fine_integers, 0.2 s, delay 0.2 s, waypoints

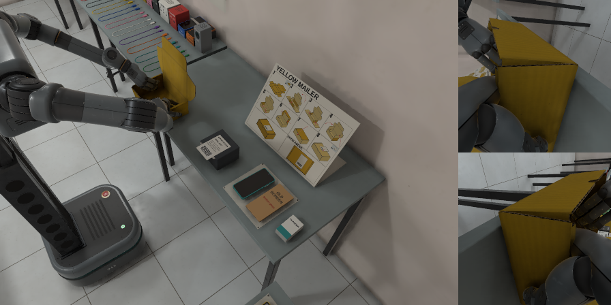R 565 -82 31, 74 -9 -67, -8 97 -22, 9, tips 17 40 122, 26 73 124, 6 59 129, -14 58 120. L 557 147 31, 72 -1 -69, 2 100 1, 5, tips 17 -36 123, 24 -58 124, 6 -57 124, -13 -57 121. Base. Camera 138 -1083 1125, 35 50 -79, 83 -56 1
56485,-8168,3092,-2110,22993,-2121,924,1657,4013,12245,2591,7288,12405,560,5885,12865,-1359,5812,12014,55729,14670,3079,333,23312,-2,479,1700,-3627,12326,2447,-5763,12405,560,-5750,12395,-1344,-5673,12084,0,0,0

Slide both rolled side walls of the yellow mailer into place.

56867,-8263,2358,-1718,23144,-1462,752,1656,3910,12245,2550,7126,12405,560,6002,12871,-1380,5671,11962,55715,14802,2468,580,23169,-188,0,1804,-4615,11927,2347,-5170,12214,560,-5587,12360,-1341,-5530,12039,6,0,-6
